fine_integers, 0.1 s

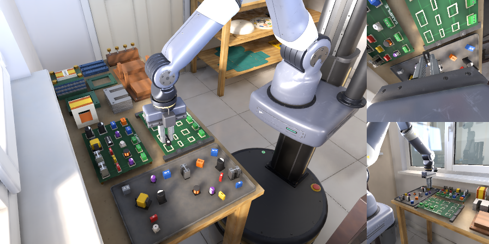R 514 -127 104, 1 0 -100, -95 31 -1, 14. Base. Camera 832 337 655, -48 -58 -66, -76 65 -2
51368,-12721,10374,-18357,25331,-79,1357,0,0,0

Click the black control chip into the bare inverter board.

47593,-17968,9922,-18960,24997,-101,0,-4,-11,-1
